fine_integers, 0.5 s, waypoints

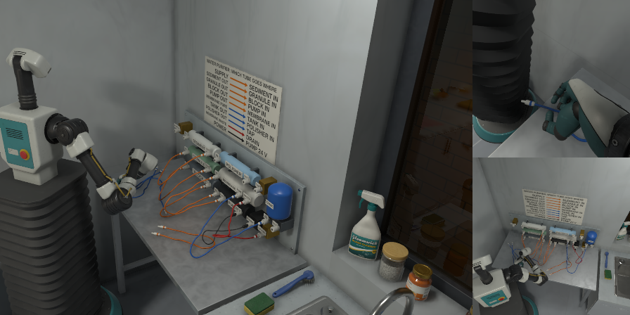R 264 -221 867, -33 8 -94, 23 97 0, 8, tips 18 30 106, 18 64 108, 6 43 74, -10 40 66, -21 39 59. Base. Camera -1247 -1310 1970, 85 29 -44, 34 -94 5
26433,-22059,86739,-3185,-27768,-541,836,1760,3006,10612,1762,6361,10789,647,4323,7426,-981,4007,6584,-2149,3880,5944,0,0,0

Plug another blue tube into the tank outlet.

24631,-20565,84724,-4130,-28078,-573,56,1861,3665,10444,1902,5752,10596,649,4318,7167,-981,4007,6335,-2056,3906,5714,-7,-3,5
